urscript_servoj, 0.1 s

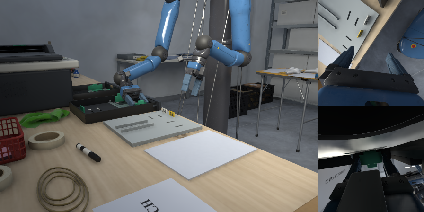R joints -3 13 64 67 -74 82, 526 6 43, 14 89 -43, -99 15 0, 63. L joints -3 -19 131 0 -90 105, 387 199 116, 37 -2 -93, -91 -21 -36, 94. Torso joints 681. Base. Camera 1230 915 349, -65 -71 -27, -74 68 -1
servoj([-0.0544, 0.2218, 1.1123, 1.1715, -1.2837, 1.4364]) # right
rq_move(85) # right
servoj([-0.0546, -0.3384, 2.2850, -0.0030, -1.5633, 1.8371]) # left
rq_move(0) # left
set_torso([0.681])
set_base([0.000, 0.000, 0.0000])

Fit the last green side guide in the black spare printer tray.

servoj([-0.0542, 0.2298, 1.0809, 1.1768, -1.2746, 1.4154]) # right
rq_move(117) # right
set_base([0.000, 0.000, -0.0001])
